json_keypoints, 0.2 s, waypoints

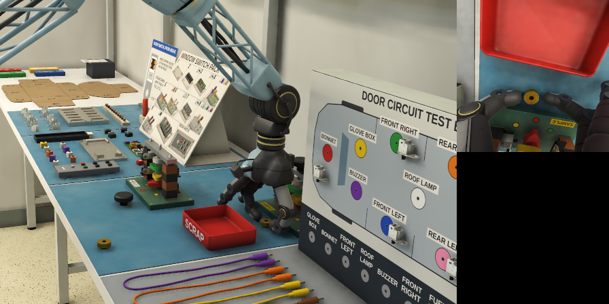R 770 -192 7, 0 2 -100, -5 100 2, 38, tips 0 -33 158, 30 125 157, 0 28 160, -30 124 157. Base. Camera -37 -1268 564, 52 80 -28, 84 -54 4
{"arm": {"points": [770.1, -193.8, 127.1, 771.1, -220.6, 6.7, 768.3, -162.9, 7.7], "thumb": [0.0, -32.7, 158.2], "index": [30.3, 124.7, 156.8], "middle": [0.0, 28.3, 160.0], "ring": [-30.3, 124.5, 157.1]}, "base": [0.0, 0.0, 0.000]}

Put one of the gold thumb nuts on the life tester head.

{"arm": {"points": [770.0, -193.7, 124.0, 771.0, -215.8, 3.6, 768.7, -167.7, 4.4], "thumb": [0.0, -27.4, 158.2], "index": [30.3, 125.5, 156.4], "middle": [0.0, 23.3, 160.0], "ring": [-30.3, 124.7, 157.5]}}
